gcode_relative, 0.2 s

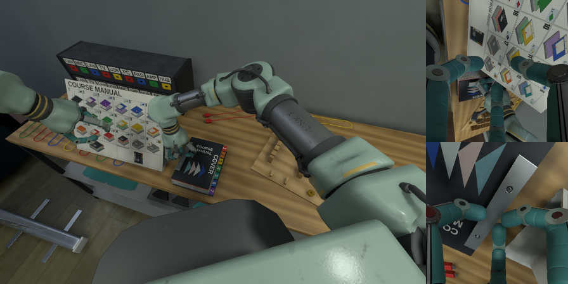R 508 14 60, -7 -11 -99, 50 86 -13, 16, tips 0 -23 133, 10 8 130, -9 8 130. L 546 255 234, 30 -34 -89, 94 25 23, 40, tips 0 28 147, 24 -14 146, -24 -14 146. Base. Head -13 52. Camera 100 -14 652, 59 -14 -79, -23 -97 0

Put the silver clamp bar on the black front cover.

T1 G91 G1 X0.5 Y0.2 Z-0.7 A0.0 B0.0 C0.0 S1.4
T2 G91 G1 X0.0 Y0.0 Z0.0 A0.0 B0.0 C0.0 S40.5
